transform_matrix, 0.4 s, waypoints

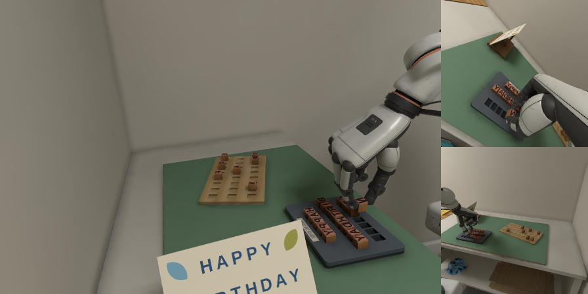R 466 -28 80, -12 -18 -98, 99 -14 -10, 6, tips 21 46 176, 23 83 178, 10 64 90, -15 60 80, -31 60 72. Base. Camera 890 456 431, -25 -91 -34, -95 30 -9
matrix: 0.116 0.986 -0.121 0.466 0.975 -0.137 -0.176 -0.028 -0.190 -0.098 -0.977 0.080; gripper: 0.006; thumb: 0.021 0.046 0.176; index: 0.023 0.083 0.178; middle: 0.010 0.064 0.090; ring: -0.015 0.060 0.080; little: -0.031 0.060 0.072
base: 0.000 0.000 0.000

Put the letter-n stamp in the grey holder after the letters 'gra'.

matrix: 0.116 0.986 -0.121 0.467 0.975 -0.137 -0.176 -0.030 -0.190 -0.098 -0.977 0.079; gripper: 0.000; thumb: 0.024 0.063 0.171; index: 0.025 0.065 0.172; middle: 0.009 0.064 0.090; ring: -0.015 0.061 0.079; little: -0.030 0.059 0.073
